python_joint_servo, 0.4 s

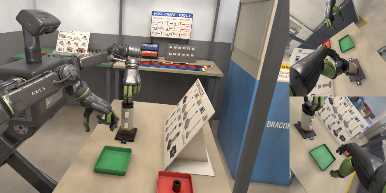R joints 111 76 -86 134 89 -75 39, 376 -229 176, 0 0 -100, 92 39 0, 69, tips 15 5 124, 24 89 126, 6 88 125, -10 41 66, -21 39 60. L joints 105 38 -85 103 114 -65 -17, 431 41 188, 1 0 -100, -15 99 0, 28, tips 13 -25 124, 24 -68 125, 6 -68 125, -10 -43 56, -22 -42 51. Torso joints 350. Base. Camera 581 -942 572, -7 94 -35, 99 10 6
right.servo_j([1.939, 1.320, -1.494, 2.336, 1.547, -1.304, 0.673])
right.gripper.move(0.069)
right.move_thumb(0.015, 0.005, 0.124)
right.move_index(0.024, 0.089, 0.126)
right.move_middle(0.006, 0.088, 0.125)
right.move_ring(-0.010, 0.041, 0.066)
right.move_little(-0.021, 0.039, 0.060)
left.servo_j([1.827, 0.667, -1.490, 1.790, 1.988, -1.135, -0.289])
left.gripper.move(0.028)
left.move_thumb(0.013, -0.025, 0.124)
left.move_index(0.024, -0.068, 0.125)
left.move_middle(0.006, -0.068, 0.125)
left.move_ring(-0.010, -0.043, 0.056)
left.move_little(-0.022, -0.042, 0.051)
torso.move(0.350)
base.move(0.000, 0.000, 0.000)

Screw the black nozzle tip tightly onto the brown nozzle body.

right.servo_j([1.939, 1.322, -1.495, 2.339, 1.545, -1.303, 0.674])
right.gripper.move(0.068)
right.move_ring(-0.010, 0.040, 0.066)
left.servo_j([1.698, 0.411, -1.353, 1.367, 2.263, -1.666, -1.222])
left.gripper.move(0.013)
left.move_thumb(0.020, -0.063, 0.108)
left.move_index(0.021, -0.046, 0.117)
left.move_middle(0.006, -0.050, 0.118)
left.move_little(-0.021, -0.041, 0.051)
